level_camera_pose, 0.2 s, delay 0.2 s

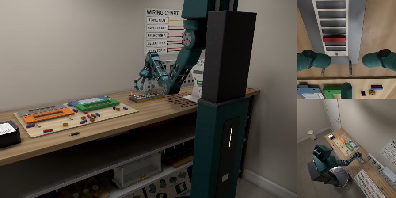R -37 431 1598, -25 95 -18, 14 -15 -98, 52, tips 0 -34 139, 30 17 140, -30 17 139. Base. Camera 503, 1 29 96, 100 -2 0
R491608649475595482514485402052t500500500i500500500m500500500 B500500500

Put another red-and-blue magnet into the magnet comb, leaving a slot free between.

R472608630474595480515483403052
